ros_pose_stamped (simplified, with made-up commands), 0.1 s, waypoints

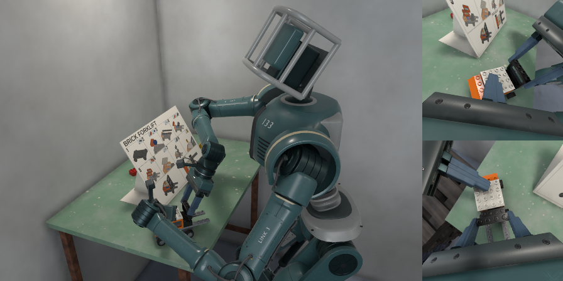R 371 10 99, 43 19 -88, 41 -91 0, 63. L 441 46 102, -7 -82 -57, -100 9 0, 0. Base. Camera 225 983 802, 6 -90 -43, -100 -5 -3
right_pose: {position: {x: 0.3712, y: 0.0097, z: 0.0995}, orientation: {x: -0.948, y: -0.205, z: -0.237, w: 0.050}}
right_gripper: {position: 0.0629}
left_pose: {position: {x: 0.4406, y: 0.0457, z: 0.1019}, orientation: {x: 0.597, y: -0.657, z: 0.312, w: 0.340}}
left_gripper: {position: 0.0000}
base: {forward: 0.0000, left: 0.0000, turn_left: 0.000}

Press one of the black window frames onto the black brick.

right_pose: {position: {x: 0.3716, y: 0.0095, z: 0.0984}, orientation: {x: -0.948, y: -0.207, z: -0.236, w: 0.051}}
right_gripper: {position: 0.0533}
left_pose: {position: {x: 0.4407, y: 0.0449, z: 0.0999}, orientation: {x: 0.599, y: -0.656, z: 0.311, w: 0.337}}
base: {forward: 0.0000, left: 0.0001, turn_left: 0.000}
